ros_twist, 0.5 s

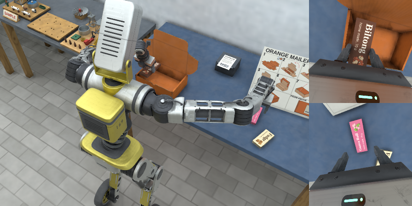R 489 -521 103, 18 0 -98, 1 -100 0, 78. L 459 102 115, 34 -2 -94, -6 -100 0, 55. Base. Camera -628 -593 1285, 56 34 -75, 51 -86 -1

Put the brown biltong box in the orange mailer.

right_twist: {linear: {x: 0.000, y: 0.000, z: 0.000}, angular: {x: 0.00, y: 0.00, z: 0.00}}
right_gripper: {position: 0.078}
left_twist: {linear: {x: 0.028, y: -0.003, z: -0.156}, angular: {x: 0.00, y: 0.00, z: 0.00}}
left_gripper: {position: 0.045}
cmd_vel: {linear: {x: 0.000, y: 0.000}, angular: {z: 0.000}}
